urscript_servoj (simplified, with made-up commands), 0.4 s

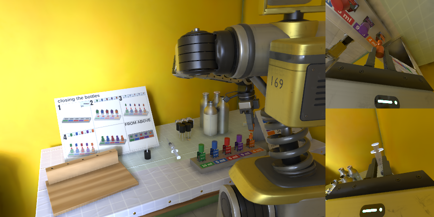R joints 10 55 -31 117 -35 -40 87, 539 -291 1045, 100 0 -2, 0 -100 0, 15. L joints 77 -1 -102 71 -89 67 -55, 406 -100 872, -12 -17 -98, 81 -59 0, 21. Torso joints 473. Base. Camera -532 367 1293, 94 -9 -31, -11 -99 -4
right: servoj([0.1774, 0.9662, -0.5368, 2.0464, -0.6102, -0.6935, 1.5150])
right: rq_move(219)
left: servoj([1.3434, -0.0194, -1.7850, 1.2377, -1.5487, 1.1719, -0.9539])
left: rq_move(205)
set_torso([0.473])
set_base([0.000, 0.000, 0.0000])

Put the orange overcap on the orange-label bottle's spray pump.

right: servoj([0.1770, 0.9663, -0.5363, 2.0461, -0.6107, -0.6928, 1.5158])
right: rq_move(255)
left: servoj([1.3004, -0.0528, -1.8053, 1.1613, -1.5515, 1.1694, -1.1361])
left: rq_move(224)
set_base([0.000, 0.000, 0.0004])
